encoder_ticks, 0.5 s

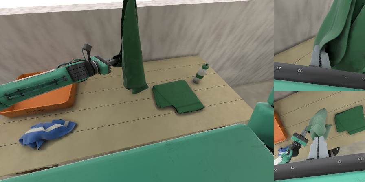R joints 146 13 -125 65 -41 93 48, 627 -104 626, 15 -1 -99, -17 -99 -2, 2. L joints 77 42 -86 114 24 -23 57, 637 1 304, 60 -77 -24, -79 -61 -1, 2. Torso joints 674. Base. Head -12 52. Camera 130 -15 658, 60 -13 -79, -21 -98 0
3705,2196,620,2788,1578,3111,2598,2,2922,2529,1067,3344,2322,1785,2694,2,674,0,0,2048,1912,2639

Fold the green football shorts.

3684,2221,646,2826,1530,3080,2463,1,3334,2523,659,3312,2724,1990,2527,2,674,0,0,2048,1911,2638
